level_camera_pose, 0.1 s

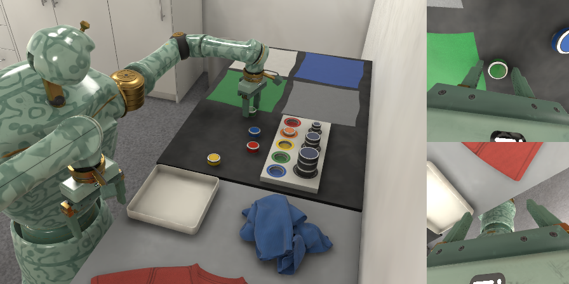R -245 640 577, 0 100 0, -60 0 -80, 110. L 128 750 1162, 0 100 0, -60 0 -80, 57. Base. Camera 1553, 0 61 79, 100 0 0
R439660394500600500440500420110 L532687540500600500440500420057 B500500500

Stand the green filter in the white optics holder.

L532687540500600500440500420054
